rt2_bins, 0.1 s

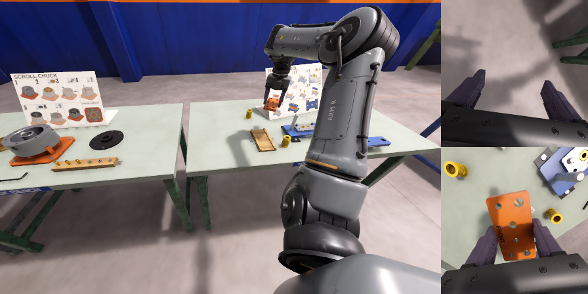R 135 -787 1068, 1 0 -100, -99 15 -1, 58. L 503 97 635, 23 -25 -94, -36 -92 16, 94. Base. Head -73 43. Camera 184 -79 1396, 21 -70 -68, -96 -29 0

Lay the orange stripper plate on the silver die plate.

0 122 126 128 128 129 142 125 128 128 128 128 128 128 0 128 128 128 128 128
